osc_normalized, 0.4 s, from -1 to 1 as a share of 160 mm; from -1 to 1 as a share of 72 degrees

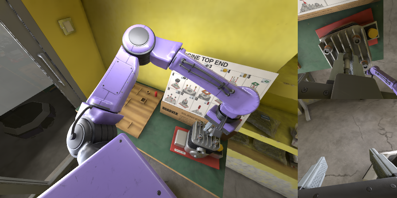R -101 -287 486, -82 0 -57, 0 100 0, 94. L 435 27 1035, 0 0 -100, -8 -100 0, 19. Base. Head 48 50. Camera 103 57 1488, 43 47 -77, 74 -68 0

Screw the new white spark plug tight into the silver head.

[0.000, 0.000, 0.000, 0.000, 0.000, 0.000, -1.00, 0.000, 0.000, 0.000, 0.000, 0.001, -0.692, 0.99, 0.000, 0.000, 0.000, 0.000, 0.000]
